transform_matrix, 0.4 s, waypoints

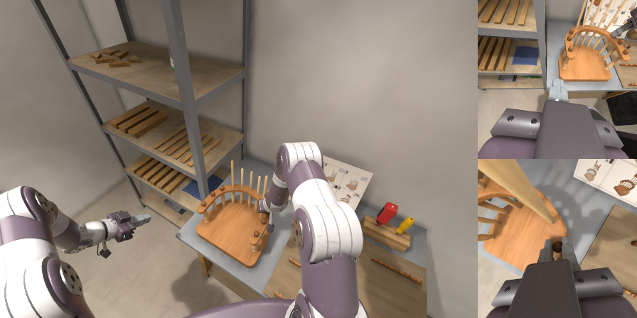R 513 -248 980, 43 -6 -90, -14 -99 0, 21. L 510 224 1074, 50 -65 -57, -81 -59 -3, 0. Base. Camera 24 -17 1778, 71 -16 -69, -22 -98 0
right matrix: 0.893 -0.136 0.428 0.513 -0.124 -0.991 -0.057 -0.248 0.432 -0.002 -0.902 0.980; gripper: 0.021
left matrix: 0.317 -0.808 0.497 0.510 -0.478 -0.589 -0.652 0.224 0.819 -0.031 -0.573 1.074; gripper: 0.000
base: 0.000 0.000 0.000

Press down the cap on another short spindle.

right matrix: 0.894 -0.136 0.426 0.512 -0.124 -0.991 -0.057 -0.248 0.430 -0.002 -0.903 0.980; gripper: 0.034
left matrix: 0.318 -0.808 0.496 0.510 -0.478 -0.589 -0.652 0.224 0.819 -0.030 -0.573 1.074
